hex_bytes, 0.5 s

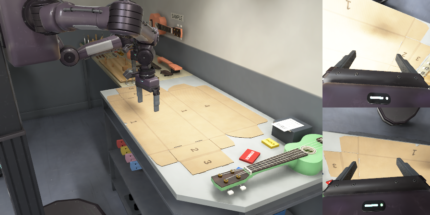R -66 496 1130, 0 100 0, -60 0 80, 110. L -123 486 1519, 0 100 0, -60 0 80, 110. Base. Camera 683, -1 41 91, 100 2 0

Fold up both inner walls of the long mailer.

7D17F18187FD8098000007D17EC81A7FD809800000B41797579
